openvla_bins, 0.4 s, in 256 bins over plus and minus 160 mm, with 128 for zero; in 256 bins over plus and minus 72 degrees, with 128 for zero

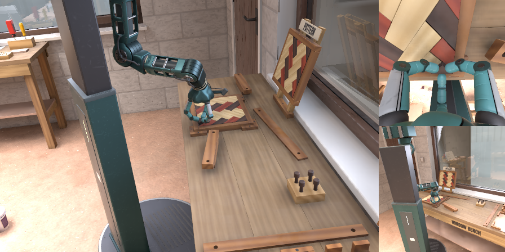R 47 -20 1368, 3 88 47, -45 43 -78, 16, tips 0 -16 136, 14 8 136, -14 8 137. Base. Camera 1479, -10 -87 -48

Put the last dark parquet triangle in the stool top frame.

128 131 129 130 130 124 2 128 128 128 128 128 128 128 128 128 128 128 128
